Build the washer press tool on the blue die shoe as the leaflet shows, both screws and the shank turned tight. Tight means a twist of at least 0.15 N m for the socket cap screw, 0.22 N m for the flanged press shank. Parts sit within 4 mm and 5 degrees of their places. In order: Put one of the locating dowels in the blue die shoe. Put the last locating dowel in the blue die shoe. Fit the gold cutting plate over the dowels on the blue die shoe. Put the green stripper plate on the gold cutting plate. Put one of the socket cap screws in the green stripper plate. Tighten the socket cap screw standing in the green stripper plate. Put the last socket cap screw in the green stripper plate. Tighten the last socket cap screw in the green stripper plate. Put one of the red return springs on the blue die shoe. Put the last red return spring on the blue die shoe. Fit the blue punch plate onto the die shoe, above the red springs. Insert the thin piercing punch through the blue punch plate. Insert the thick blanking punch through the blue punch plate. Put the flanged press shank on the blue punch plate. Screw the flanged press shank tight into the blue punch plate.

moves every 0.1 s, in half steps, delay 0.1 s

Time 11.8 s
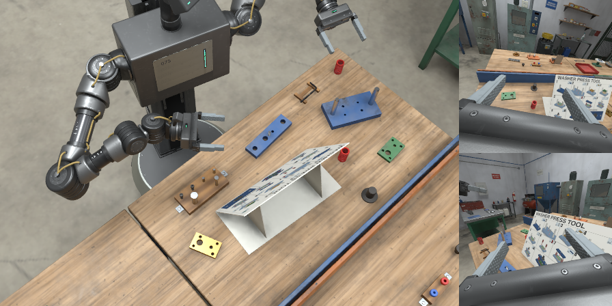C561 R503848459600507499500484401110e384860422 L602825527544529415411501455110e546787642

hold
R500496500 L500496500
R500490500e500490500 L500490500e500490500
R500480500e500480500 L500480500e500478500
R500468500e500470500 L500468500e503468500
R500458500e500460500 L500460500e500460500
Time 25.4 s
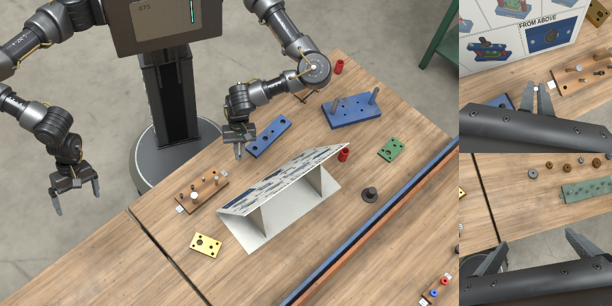C561 R396859402502591458424474440110e341776451 L519901466506591458401500485008e572813495

L603486538500470500500
L605488539501470499500
L605490542501472499500
L603492544500472500500
L603494546500472500500
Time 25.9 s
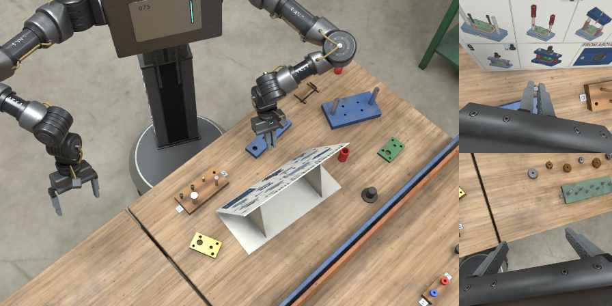C561 R396859402502591458424474440110e341776451 L547897476517591462408500460008e591808512

L603494546500470500500e554478590
L602494548499470499500
L601496549499472499500
L601498552501472499500
L599498553501472499500
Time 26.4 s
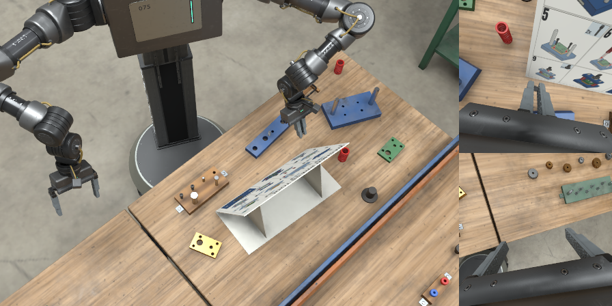C561 R396859402502591458424474440110e341776451 L574896488526591467422500438008e605804538

L598500555500470500500
L598502558500470500500
L596502559499472499500
L593504559499472499500e507484581
L593508562500472500500e503482571
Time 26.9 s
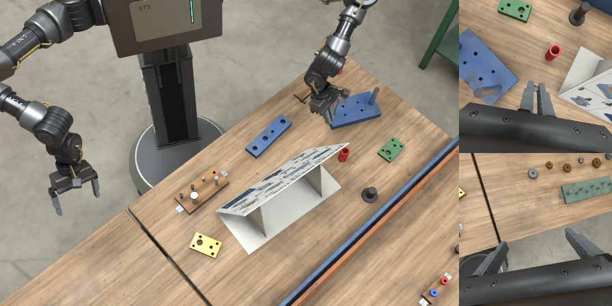C561 R396859402502591458424474440110e341776451 L600896503534591475441500419008e610801562

L592512563500472500500
L589516563500472500500
L586520566500474500500
L579528562500478500500
L567536555500484497500
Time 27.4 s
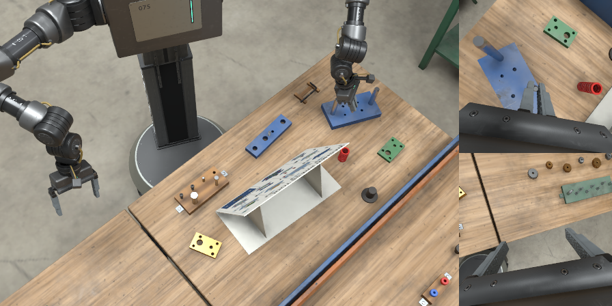C561 R396859402502591458424474440110e341775451 L624900520539591485463500407008e610798579

L545540539
L526538523500496500500
L509522508
hold
L499500501
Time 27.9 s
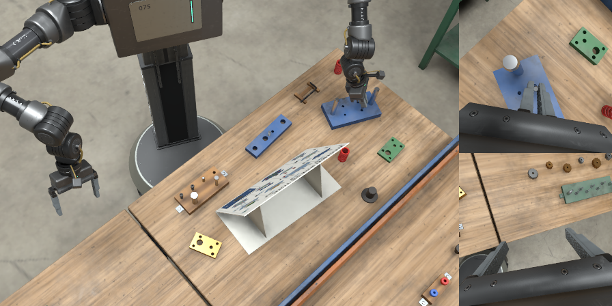C561 R396859402502591458424474440110e341775451 L635909529541591488471500404008e609800581

hold
hold
L501500499
L501502496
L501506496
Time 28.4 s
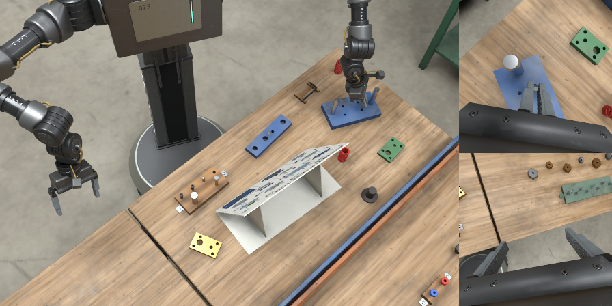C561 R396859402502591458424474440110e341775451 L635909529541591488471500404008e609800581

L500510497
L500510500
L499510501
L499512501
L499512499
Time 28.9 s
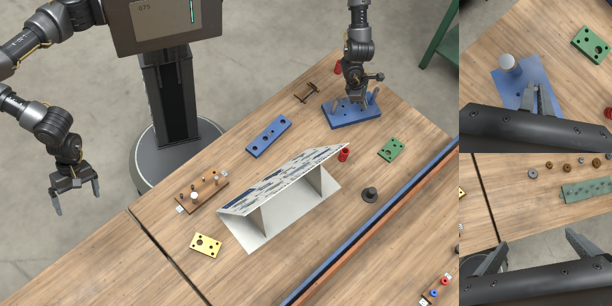C561 R396859402502591458424474440110e341775451 L635911528541591488471500404008e609801579

L500518500
L503502500500500500500
L501502499500500503500
hold
L501500501
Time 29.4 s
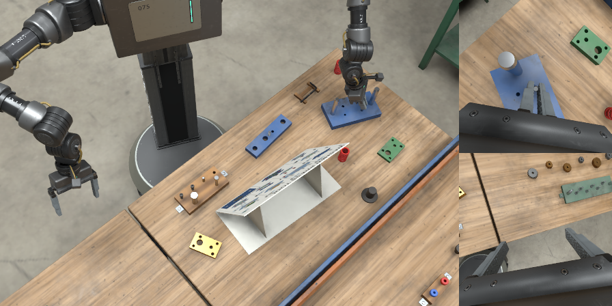C561 R396859402502591458424474440110e341776451 L635912528541590487471500404008e609801579

hold
hold
L500502500
L500506500
L499510501
